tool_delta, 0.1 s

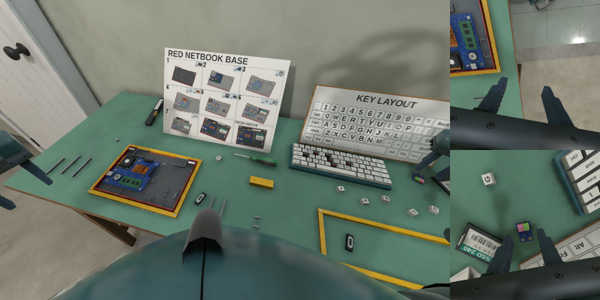R 610 429 306, -1 100 1, -80 -1 60, 39. L -412 330 184, -1 100 0, -56 0 -83, 57. Base. Head -5 48. Camera 1301, 0 74 67, 100 0 0

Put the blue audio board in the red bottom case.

R501498518500500501500 L500500500 B500500500
